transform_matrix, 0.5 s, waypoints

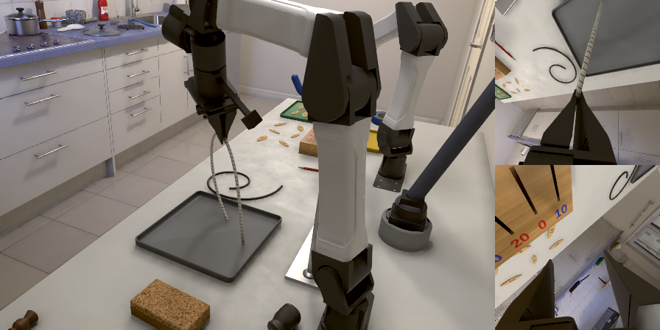R 314 -370 118, 63 55 -55, -16 78 60, 75. L 356 152 204, 13 -38 -91, 65 73 -21, 4. Camera 25 803 506, 35 -83 -44, -91 -41 5
right matrix: -0.759 -0.164 0.630 0.314 0.287 0.784 0.550 -0.370 -0.584 0.598 -0.548 0.118; gripper: 0.075
left matrix: -0.752 0.645 0.133 0.356 0.562 0.734 -0.382 0.152 -0.344 -0.212 -0.915 0.204; gripper: 0.004

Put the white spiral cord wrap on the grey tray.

left matrix: -0.740 0.643 0.197 0.404 0.562 0.753 -0.344 0.182 -0.369 -0.144 -0.918 0.150; gripper: 0.000
